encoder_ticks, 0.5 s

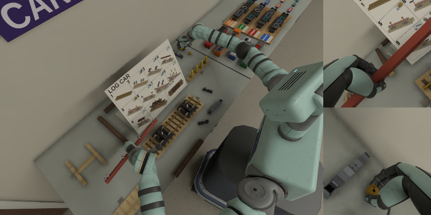R joints 67 64 -41 50 86 -64 28, 686 -505 863, 0 0 -100, 98 -21 0, 17, tips 13 25 104, 20 55 105, 5 54 105. L joints 77 87 -59 116 85 -62 67, 561 261 962, 10 -10 -99, -98 16 -11, 0, tips 15 -35 102, 19 -48 104, 5 -43 103. Torso joints 176. Base. Camera 321 376 1711, 27 -42 -87, -88 -48 -4
2810,2773,1577,2612,3031,1321,2370,17,13,25,104,20,55,105,5,54,105,2926,3036,1376,3369,3018,1345,2814,0,15,-35,102,19,-48,104,5,-43,103,176,0,0,2048

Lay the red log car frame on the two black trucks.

2810,2775,1577,2615,3031,1318,2373,2,13,37,101,19,48,103,5,48,103,2834,3105,1360,3251,3010,1598,2573,0,17,-42,100,18,-42,102,5,-42,102,175,0,0,2048
